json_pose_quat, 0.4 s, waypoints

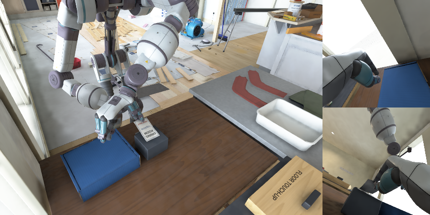R 661 -183 116, 96 5 -28, 28 1 96, 0, tips 22 51 152, 25 66 155, 9 56 79. L 758 -382 201, 16 -30 -94, -43 83 -34, 0, tips 22 -46 153, 25 -70 155, 8 -54 93. Base. Camera 1277 -516 736, -64 47 -61, 58 82 3
{"right": {"position": [0.661, -0.183, 0.116], "rotation": [0.410, 0.551, 0.580, 0.437], "gripper": 0.000, "thumb": [0.022, 0.051, 0.152], "index": [0.025, 0.066, 0.155], "middle": [0.009, 0.056, 0.079]}, "left": {"position": [0.758, -0.382, 0.201], "rotation": [0.043, -0.235, 0.957, -0.168], "gripper": 0.000, "thumb": [0.022, -0.046, 0.153], "index": [0.025, -0.070, 0.155], "middle": [0.008, -0.054, 0.093]}, "base": [0.000, 0.000, 0.000]}

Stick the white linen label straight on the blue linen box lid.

{"right": {"position": [0.661, -0.182, 0.127], "gripper": 0.001, "thumb": [0.023, 0.059, 0.150], "index": [0.026, 0.057, 0.151]}, "left": {"position": [0.758, -0.383, 0.201], "thumb": [0.022, -0.045, 0.153]}}
